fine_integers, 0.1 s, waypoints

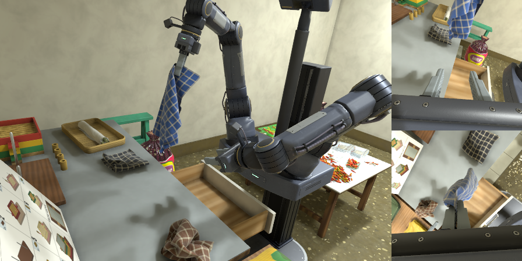R 471 -116 1201, 30 -1 -95, -73 -64 -23, 2. L 473 114 984, 2 -90 -44, -97 -12 21, 45. Base. Camera 997 675 1390, -57 -72 -39, -80 59 7
47133,-11593,120143,-27077,12603,-4264,178,47322,11450,98390,16871,-13041,8420,4544,0,0,0

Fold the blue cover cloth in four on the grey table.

47133,-11593,120143,-25912,14617,-3969,0,46686,10924,98390,16103,-13167,9123,4544,-50,3,0
